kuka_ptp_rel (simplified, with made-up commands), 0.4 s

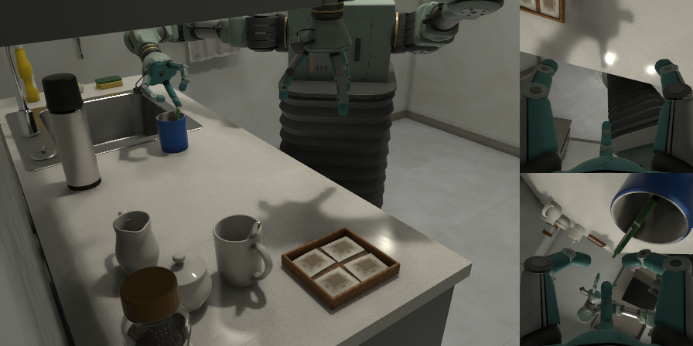R joints 96 122 -92 129 -64 60 16, 296 -401 154, 61 60 -52, -73 67 -8, 49, tips 0 -32 134, 28 16 133, -29 17 133. L joints 113 11 -87 89 -108 120 -50, 452 -11 228, 0 0 -100, 0 -100 0, 142, tips 0 82 147, 71 -41 147, -71 -41 147. Torso joints 365. Camera 1312 51 505, -86 -20 -47, -21 98 -3

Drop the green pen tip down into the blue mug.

R: PTP_REL {A1 -0.27, A2 -1.87, A3 12.51, A4 -1.49, A5 0.05, A6 8.20, A7 5.89}
R: GRIP(49.3)
L: PTP_REL {A1 0.09, A2 -0.03, A3 0.00, A4 -0.10, A5 0.04, A6 0.07, A7 -0.10}
SET_torso({t1 -0.8})
